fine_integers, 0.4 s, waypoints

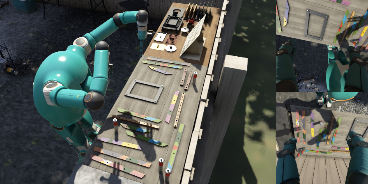R 295 -79 1167, 0 0 -100, 0 100 0, 126, tips 0 -75 146, 12 74 147, -12 74 147. L 453 271 1179, 0 0 -100, 0 -100 0, 126, tips 0 75 145, 12 -74 147, -12 -74 147. Base. Camera 680 -1141 2134, -14 71 -69, 99 16 -2
29525,-7885,116743,13,-31377,-20,12610,0,-7488,14559,1152,7363,14674,-1151,7363,14674,45276,27135,117947,31403,24,-1,12610,0,7515,14544,1152,-7405,14655,-1151,-7405,14655,0,0,0

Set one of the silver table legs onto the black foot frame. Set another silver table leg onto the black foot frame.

29401,-7777,116796,14,-31393,-8,12610,0,-7487,14560,1151,7360,14675,-1152,7360,14675,45152,27253,117989,31397,27,13,12610,0,7515,14544,1151,-7405,14655,-1152,-7405,14655,2322,-2325,327
